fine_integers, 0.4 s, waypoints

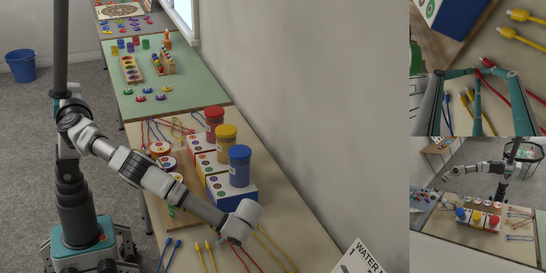R 520 -554 15, -13 57 -81, 19 -79 -59, 14, tips 0 -15 198, 11 7 198, -11 6 198. Base. Camera 163 -1726 1224, 22 81 -54, 96 -28 -3
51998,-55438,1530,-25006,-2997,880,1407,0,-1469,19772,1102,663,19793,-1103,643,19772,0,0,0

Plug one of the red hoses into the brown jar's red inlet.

52242,-54924,8246,-25110,-3008,915,55,0,158,19175,-1222,-662,18683,1226,-597,18761,0,21,0
